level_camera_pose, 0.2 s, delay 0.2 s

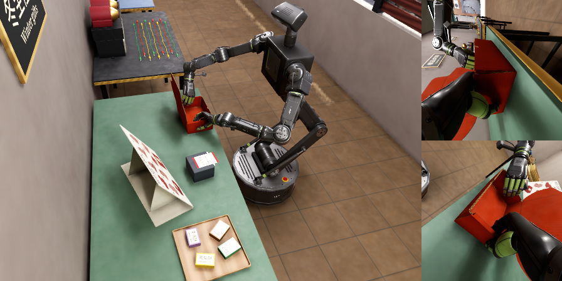R -114 1152 1573, -31 95 -1, 30 9 -95, 5, tips 15 36 123, 21 56 124, 4 57 124, -13 56 121, -27 57 109. L -39 1160 1357, -75 65 -9, 21 12 -97, 15, tips 14 -30 124, 21 -60 125, 4 -60 124, -12 -59 122, -27 -60 109. Base. Camera 1198, 2 68 73, 100 -3 0
R472788643469595499530509405005t500500500i500500500m500500500r500500500l500500500 L490790589425565491521512403015t500500500i500500500m500500500r500500500l500500500 B500500500

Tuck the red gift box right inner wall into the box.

R472789643452586483534501406000t501504499i500501500m500501500r500499500 L490793589423563491521511403000t501492498m500501500
